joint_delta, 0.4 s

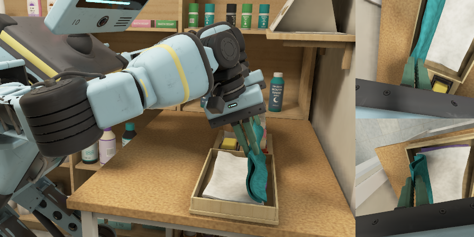R joints 134 40 -82 95 -98 87 -36, 624 -199 142, 39 7 -92, -92 1 -39, 6. L joints 141 13 -90 80 -95 82 -23, 628 4 144, 39 -10 -91, -92 1 -40, 4. Torso joints 273. Base. Camera 620 -892 397, -20 94 -27, 98 22 2

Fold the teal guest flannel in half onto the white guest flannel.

R496509500518494493509502 L498507497522492495516497 B500500500
